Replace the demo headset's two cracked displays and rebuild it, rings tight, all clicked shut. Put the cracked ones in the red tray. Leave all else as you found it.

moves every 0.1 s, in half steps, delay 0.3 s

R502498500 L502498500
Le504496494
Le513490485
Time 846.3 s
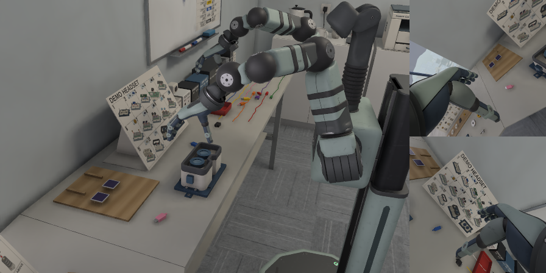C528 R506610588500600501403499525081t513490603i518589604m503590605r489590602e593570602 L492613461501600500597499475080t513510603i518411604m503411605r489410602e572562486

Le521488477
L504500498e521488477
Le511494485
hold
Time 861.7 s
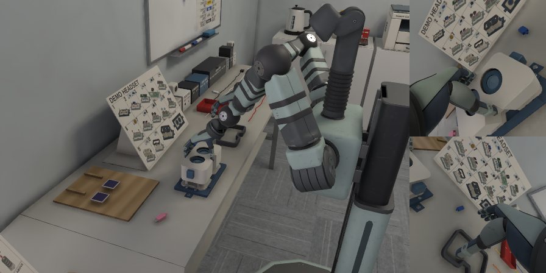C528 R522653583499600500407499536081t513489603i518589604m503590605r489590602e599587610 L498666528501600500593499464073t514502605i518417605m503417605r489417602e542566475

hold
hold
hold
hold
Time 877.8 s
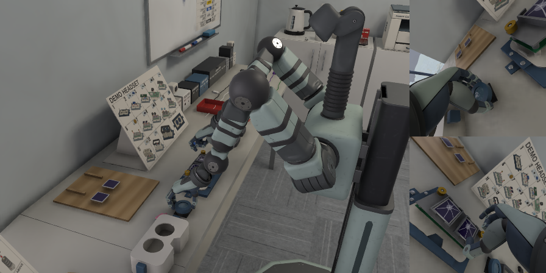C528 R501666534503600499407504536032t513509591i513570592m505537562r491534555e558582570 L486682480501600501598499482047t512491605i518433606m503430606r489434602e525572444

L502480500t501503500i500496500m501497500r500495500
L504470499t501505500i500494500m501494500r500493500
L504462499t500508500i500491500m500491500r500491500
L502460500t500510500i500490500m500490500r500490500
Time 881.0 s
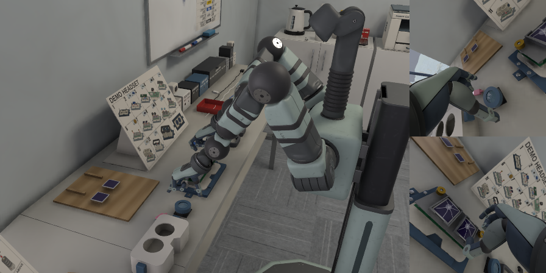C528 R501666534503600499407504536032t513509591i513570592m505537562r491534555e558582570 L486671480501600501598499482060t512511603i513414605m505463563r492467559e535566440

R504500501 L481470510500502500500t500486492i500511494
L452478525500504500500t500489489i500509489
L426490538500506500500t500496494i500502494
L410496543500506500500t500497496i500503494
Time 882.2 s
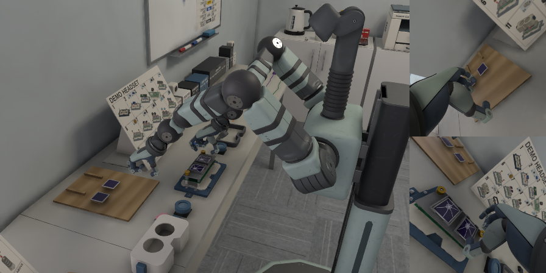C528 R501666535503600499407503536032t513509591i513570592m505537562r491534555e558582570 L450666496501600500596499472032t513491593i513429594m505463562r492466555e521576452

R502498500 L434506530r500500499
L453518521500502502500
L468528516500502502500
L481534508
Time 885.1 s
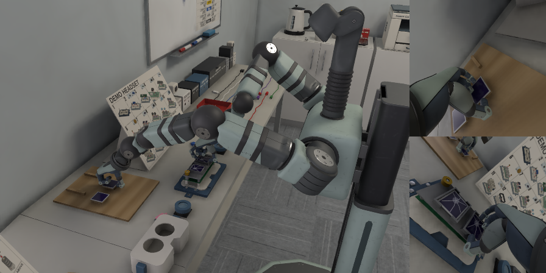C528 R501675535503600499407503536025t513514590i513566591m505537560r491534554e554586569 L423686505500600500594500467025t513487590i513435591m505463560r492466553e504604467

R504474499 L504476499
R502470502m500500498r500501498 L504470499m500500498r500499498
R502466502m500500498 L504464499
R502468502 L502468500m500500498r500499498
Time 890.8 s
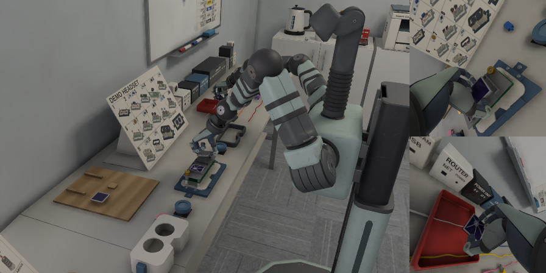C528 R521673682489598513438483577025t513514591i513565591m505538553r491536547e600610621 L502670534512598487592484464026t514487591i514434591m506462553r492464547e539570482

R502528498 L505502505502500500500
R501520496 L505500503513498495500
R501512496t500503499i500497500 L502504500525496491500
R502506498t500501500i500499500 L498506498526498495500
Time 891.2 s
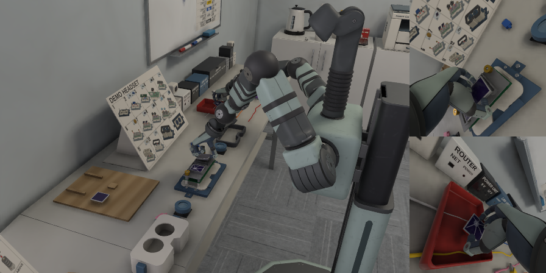C528 R521682682489598513438483577025t513514591i513565591m505538553r491536547e599614622 L502673534513598487591483463026t514487591i514434591m506462553r492464547e537572483

Rt500499500i500501500 L494506501519498503500
R502500500 L496506501511500514500
Rt499499500i500501500 L500506498504500524500
R502498498t500498500i500501500 L503504495502502522500
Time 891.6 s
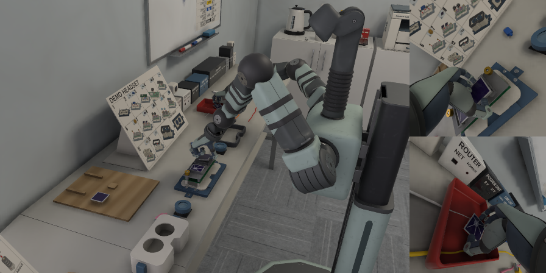C528 R521685681489598514438483577026t513514591i513566591m505538553r491536547e598615622 L502674535517599501592484463026t514487591i513435591m506462553r492464547e533572478

Rt498497501i500503501 L503504495501502514500
Rt500496502m500500501r500500501 L501502496499500506500
Rt500497501m500499504r500499504
Ri500501501m500498506r500499504
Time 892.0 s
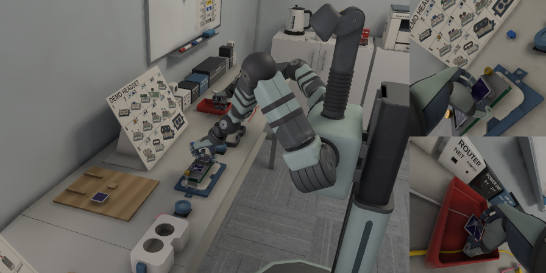C528 R521685682489598513438483577028t513512591i513567591m505538553r491536547e598615622 L501675535504600506593498463026t514487591i513435591m506462553r492464547e535572481

Rm500499505r500499504
R502494498i499500500m500500503 L502500498t500496499i500503499
R502480498 Lt500499500i500501500
R502460498i500500499m500500501r500500501 L502502498t500501500i500499500
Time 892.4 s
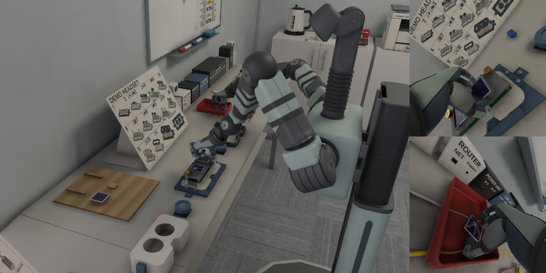C528 R521685682489598513438483577032t513508592i513570593m505536558r491535551e598615622 L501676535502600505593501463026t514487591i514435591m506462553r492464547e536572482

R502436498m500500502r500499502 L502500498t499501500
R501418496m500500502 L501498496t500501500
R498410490m500500502r500500502 L501496496t500501500i500499500
R498414478500498500500 L502494498t500504501i500497500
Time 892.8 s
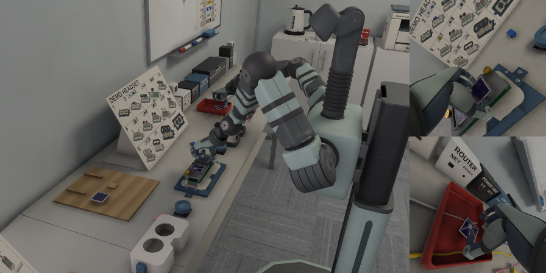C528 R521680682489598513438483577032t513508592i513570592m505537560r491534553e599614622 L501676535502600505593500463027t514488591i513434591m506462553r492464547e536572482

R492432449500494498500 L502482498i500497500
R489454419497492496500 L502470498t500502501i500498501m500501502r500501502
R485476399497492496500e513484495 L502454498t499500500m500501506r500501504
R484492391497490496500 L497442494m500502506r500501504
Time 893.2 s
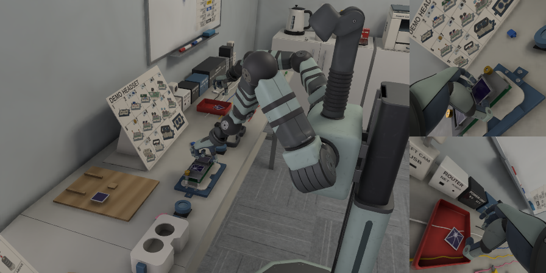C528 R520662679489598513438482576032t513508592i513570592m505536562r491534555e601606620 L501675535502600505593500463031t514491592i513431591m506462553r492464547e536572482

R486500391497490496500 L477438484i499500500m500500505r500501505
R485498389497490496500 L454448470m500500504r500501504
R483498387497490496500 L429472456498498500500r500501504
R483498387497490496500 L411496445
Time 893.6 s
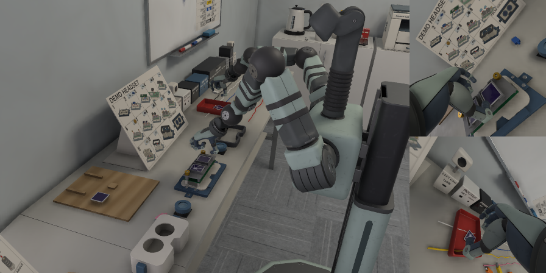C528 R517658658490599511432485572032t513508592i513570592m505536562r491534555e605602619 L500665534502600505593501463032t513492592i513430592m506464559r492465551e539567477

R484500391497490496500 L404506443
R484498391497490496500e464478482 L404508443498500500500
R485498389497490494500e459476479 L404506443
R485500389497490494500 L404506443498498500500
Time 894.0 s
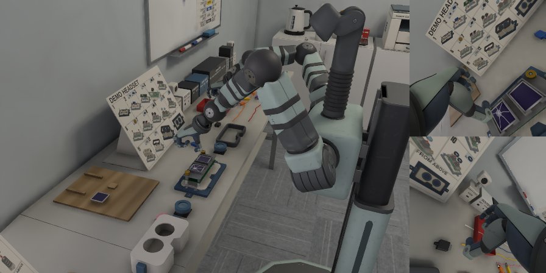C528 R513658634492599509427488567032t513508592i513570592m505536562r491534555e602597617 L484661525501600504593500463032t513492592i513430592m506464562r492467555e535567467

R485500389497490496500 L404506443
R484498391497490496500 L404508443
R484498391497490496500 L404508443
R486498391497490496500 L404506443500498500500
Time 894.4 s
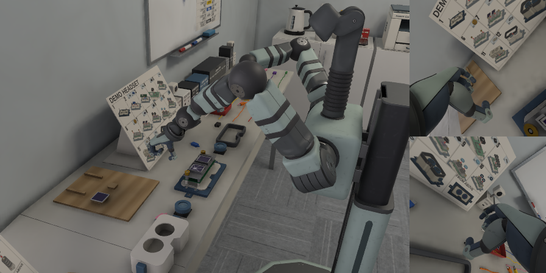C528 R510659614494600507422491562032t513508592i513570592m505536562r491534555e594591612 L466662514501600503593500464032t513492592i513430592m506464562r492467556e526572459

R486500391497490496500e444480451 L404506443
R486500391497490496500e441486448 L406506444498498502500
R484498391497490496500 L413510449
R484498393497488496500 L425512455
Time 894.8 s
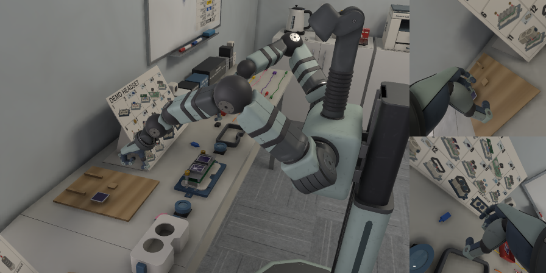C528 R506659588496600504417494556032t513508592i513570592m505536562r491534555e583584603 L442665500501600502593499464032t513492592i513430592m506464562r492467556e517579454

R484500393497488496500 L443520466500498500500
R484500393497490496500 L461528477
R486498391497490496500 L477536486
R486498391495490497500e457502431 L488540492
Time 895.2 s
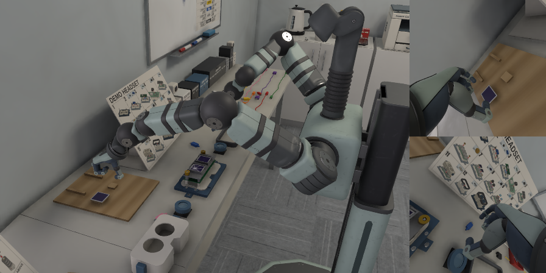C528 R502659565498600502413497549032t513508592i513570592m505536562r491534555e572581590 L425667489500600500594500465032t513492592i513430592m506464562r492467556e510589453

R485498395496490499500e461508432 L495534497
R485500399498490498500e464510429 L500524502
R488502411498492498500
R490504425498492498500 L504502501
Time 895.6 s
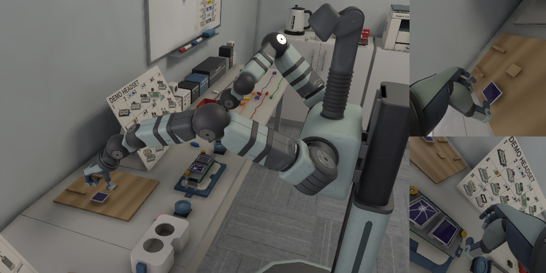C528 R499659544501600501410501543032t513508592i513570592m505536562r491534555e562579574 L420675486501600500594499465032t513492592i513430592m506464562r492467556e505597454

R494514444498494498500
R497526464
R499528484
R501522496
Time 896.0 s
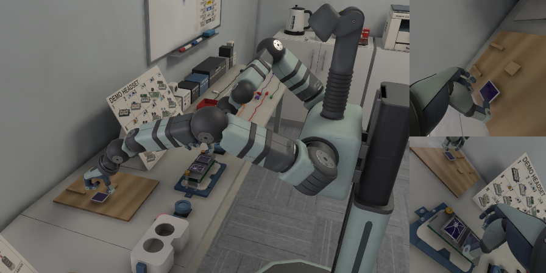C528 R496660523503600499407503537032t513508592i513570592m505536562r491534555e556581560 L420678486500600500594500465032t513492592i513430592m506464562r492467556e504599454

R502512500
R502504502500498500500
hold
hold
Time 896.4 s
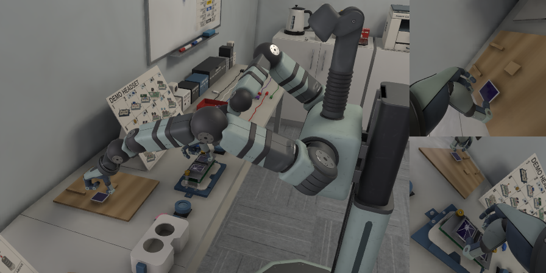C528 R495666519503600499407503536032t513508592i513570592m505536562r491534555e553583556 L420678486500600500594500465032t513492592i513430592m506464562r492467556e504599454

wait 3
R505498503 L505496503
R505500505
hold
hold
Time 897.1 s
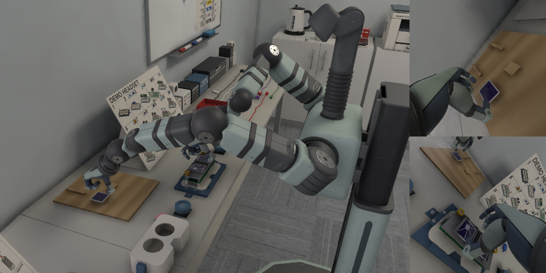C528 R495666519503600499407503536032t513508592i513570592m505536562r491534555e553584556 L420678486500600500594500465032t513492592i513430592m506464562r492467556e504599454

R502498500
R502500500 L502500502
R502512502 L500510502500498500500
R502526502500502500500 L497522505500496502500
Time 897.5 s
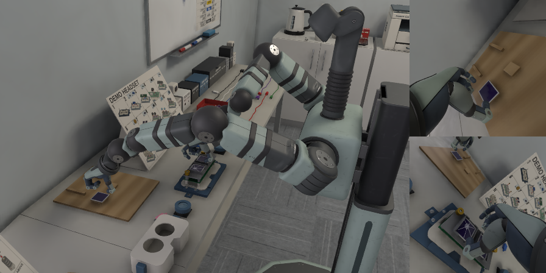C528 R496666520503600499407503536032t513508592i513570592m505536562r491534555e553584557 L420678486500600500594500465032t513492592i513430592m506464562r492467556e504598454

R502532502 L497528505
R502530500 L500528502500498500500
R504524499 L502522500
R504518501t500501499i500498500 L502516500t500499499i500501499
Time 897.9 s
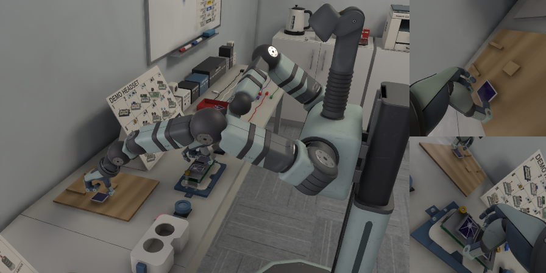C528 R496669520503600499407503536032t513508592i513570592m505536562r491534555e552585556 L419680487500600500594500467032t513492592i513430592m506464562r492467556e504600455

R502512502t500505499i500495500 L502508500t501495499i501504500
Li501504500
Ri501495500 L504500501i500505500
Rt501503500i501495500 Li500501500
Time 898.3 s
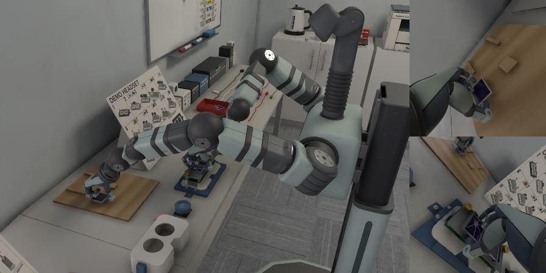C528 R496675520503600499407503536031t513509591i513569592m505536562r491534555e550588555 L419686487500600500595500468031t513491591i513431592m506464562r492467556e502603455

Rt500501500i500499500 Lt499497499i500503499r500500499
Rt500504499i500497499m500500499r500500499 Lt500495499i501505498m500500498r500500497
Rt500505499i500496499m500500497r500500497 Lm500500497
Lt501495499i501505499r500500497
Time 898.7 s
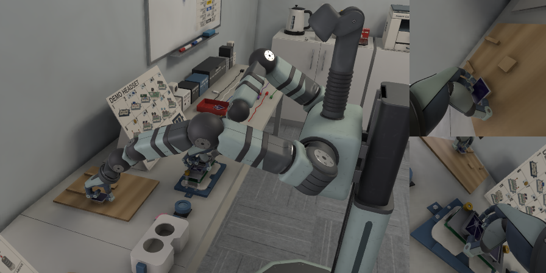C528 R495675520503600499407503537026t513512591i513565591m505536562r491534555e550588555 L419686487500600500595500468026t513488591i513434592m506464562r492467556e502604455

R502494502t501505499i501495499m500500497r500500498 L502490500t500495499m500500497
R502486502m500500497r500500498 L502484500r500500498
R502480502r500500498 L502478500m500500497r500500498
R504476501m500500497r500500498 L504476501
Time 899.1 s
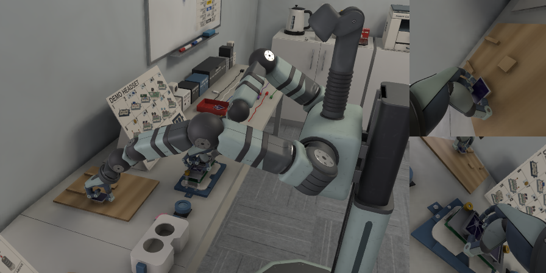C528 R495675520503600499407503536025t513513590i513565591m505537559r491534553e550588555 L419686487500600500595500468025t514487590i514435591m506464559r492466552e502604455

R502470502 L502468502m500500497r500500498
R502464500m500500498r500501498 L502464500
R502468500 L504466499
R502476500m500501498r500501498 L504476501m500499499r500499499
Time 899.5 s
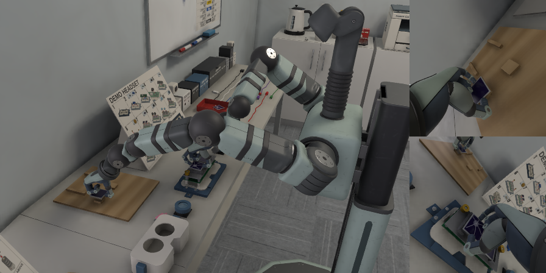C528 R496671520503600499407503536025t513514591i514565591m505537556r491534550e551586556 L419682487500600500595500467025t513486590i514434591m506464556r492466550e503602455

R502488502 L502486502
hold
R502498502
Lm500499499r500499499
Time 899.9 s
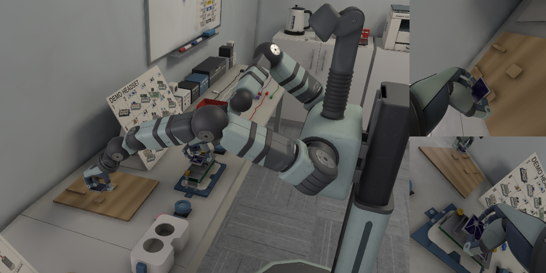C528 R495665520503600499407503536025t513514591i514565591m505537554r491535548e553583556 L419677487500600500595500468025t513486590i514434591m506463554r492466548e504598455

R504496501 L504496501
R505482503 L504480501
R504466511 L506462501
R506464542500502502500e515488538 L517442505498500500500
R510476577500506502500e520492561 L535432514
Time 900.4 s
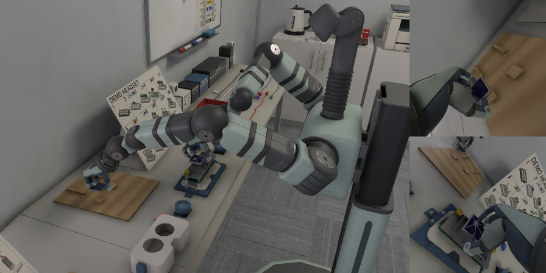C528 R496665520503600499407504536025t513514591i514565591m505538553r491535548e554583556 L419676487500600500595500468025t513486590i514434591m506462553r492465547e505598455

R513488603503508504500e524496575 L566444528495502497500
R515496611503510504500 L592470538493502495500e538444497
R515500613503510504500 L605486541493502495500
R513502614503510504500 L605494539493502495500
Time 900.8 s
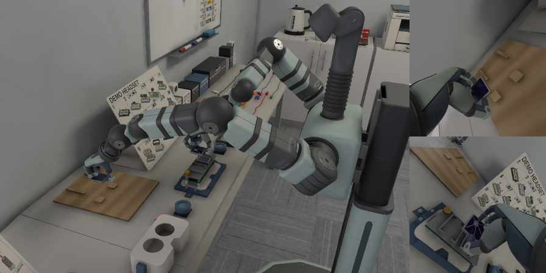C528 R496659528503600499408503538025t513514591i514565591m505538553r491535548e558580564 L422666488500600500595500468026t513486590i514434591m506462552r492465547e509591454

R513502614503508504500 L607496541493504495500
R513502614503508504500 L608494543495504495500
R513500612503510504500 L606494543495502495500
R513500612503510506500e545524569 L605494541493502495500
